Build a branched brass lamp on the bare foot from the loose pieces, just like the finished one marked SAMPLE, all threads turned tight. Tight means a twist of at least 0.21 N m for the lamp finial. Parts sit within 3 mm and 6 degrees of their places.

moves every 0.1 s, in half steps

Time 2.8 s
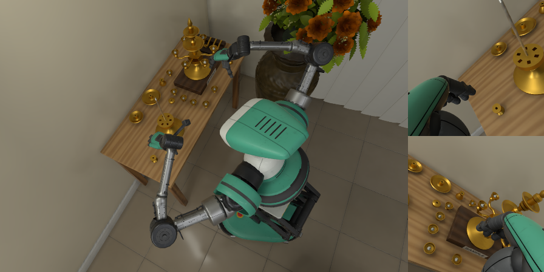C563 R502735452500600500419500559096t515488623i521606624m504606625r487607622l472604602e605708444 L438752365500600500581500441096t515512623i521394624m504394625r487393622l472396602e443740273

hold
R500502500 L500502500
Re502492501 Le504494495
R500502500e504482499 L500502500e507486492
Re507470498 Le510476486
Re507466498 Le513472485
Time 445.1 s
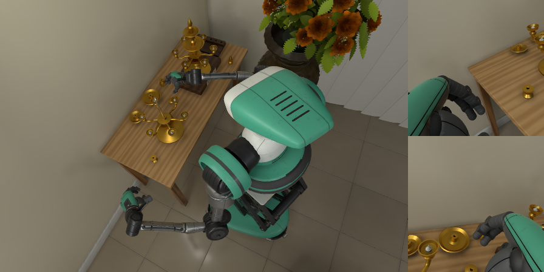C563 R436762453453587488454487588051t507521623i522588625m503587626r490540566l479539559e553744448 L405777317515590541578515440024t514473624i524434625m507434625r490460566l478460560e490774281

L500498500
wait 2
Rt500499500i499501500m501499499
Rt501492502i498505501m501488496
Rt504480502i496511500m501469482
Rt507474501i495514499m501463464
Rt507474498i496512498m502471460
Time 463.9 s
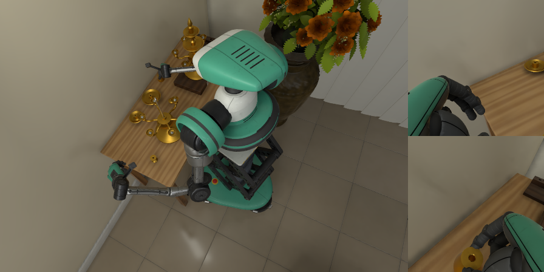C563 R407805512457590506515501599009t516529624i519563625m506545562r490542556l478541551e509753476 L384777350511590543583515446024t514473624i524434625m507434625r490460566l478460560e472774321

R499490497503496499500r500502499l500501500
R497482495503494499500
R497474489503490499500e506492514
R498470485501488498500
R500464479501484498500
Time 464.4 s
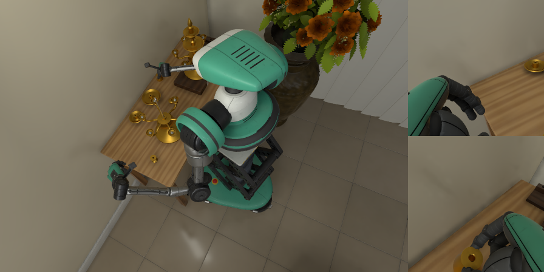C563 R406800509458591504507499600009t517529624i519563625m506545562r490543556l478542551e510752478 L384777350511590543583515446024t514473624i524434625m507434625r490460566l478460560e472774321

R502460473501482498500
R502456465503478497500
R504452459503476497500
R506448454503474499500
R507444450503472499500
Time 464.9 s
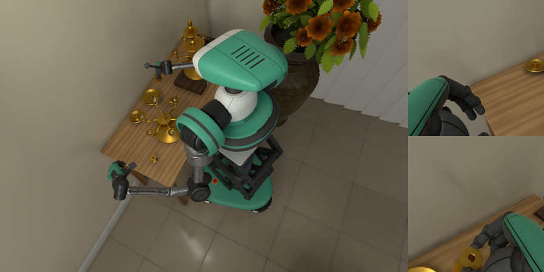C563 R407789499459591498487496599009t517529624i519563625m506545562r490543556l478542551e514752482 L384777350511590543583515446024t514473624i524434625m507434625r490460566l478460560e472774321

R507442444503470499500
R508436440500468500500e518490522
R512432435500464500500e518486524
R512430433500462500500t505527490e514484523
R513428431500462500500e509484518
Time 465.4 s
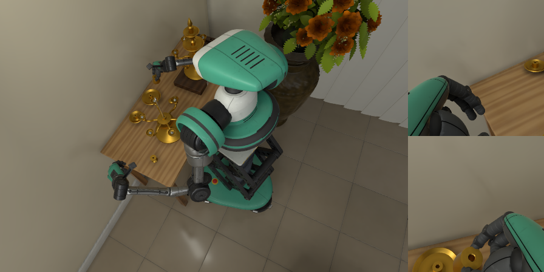C563 R409773483462592487458495591009t518529624i519563625m506545562r490543556l478542551e519750487 L384777350511590543583515446024t514473624i524434625m507434625r490460566l478460560e472774321

R513428431500462500500e505484516
R516428429500462500500e502482515
R516428429500462500500e498480514
R515428431498462499500
R515426431498462499500
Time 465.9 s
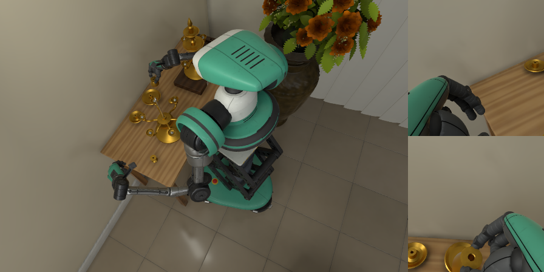C563 R413758467468592477434495575009t519529624i519563625m506545562r490543556l478542551e519745490 L384777350511590543583515446024t514473624i524434625m507434625r490460566l478460560e472774321

R517426432498460499500
R517426432497460501500
R516430436497462501500
R517434438496464499500
R517438445496466499500
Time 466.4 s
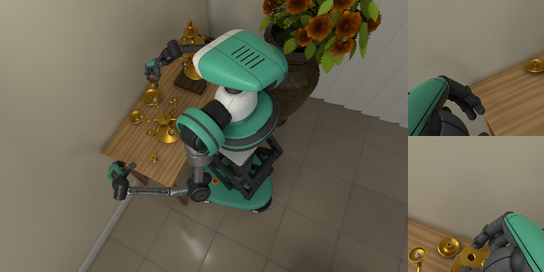C563 R417741450477591467413496549009t519529624i519563625m506545562r490543556l478542551e515740491 L384777350511590543583515446024t514473624i524434625m507434625r490460566l478460560e472774321

R515442450496468499500
R513450458496472499500e483476501
R513456464496474499500
R513464473496478499500
R511470478496480499500
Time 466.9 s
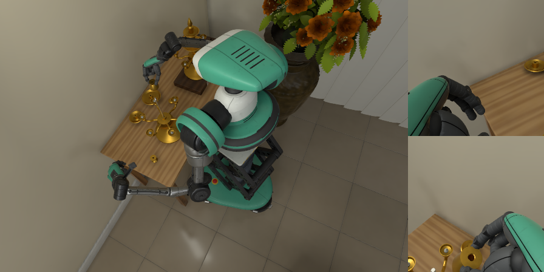C563 R422729438488591459403498526009t519529624i519563625m506545562r490543556l478542551e510735490 L384777350511590543583515446024t514473624i524434625m507434625r490460566l478460560e472774321

R509478484496482499500
R508482488496484499500
R506488494498488499500
R505492497498492499500
R502496501498496499500
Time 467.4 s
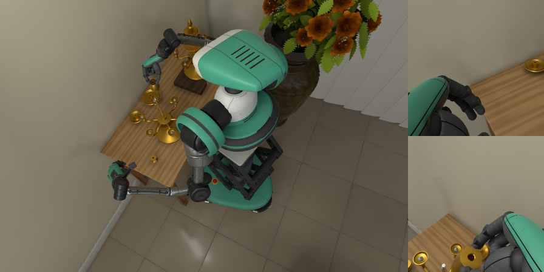C563 R423726436493590457401500515009t519529624i519563625m506545562r490543556l478542551e509734490 L384777350511590543583515446024t514473624i524434625m507434625r490460566l478460560e472774321

hold
hold
R502496501
hold
hold
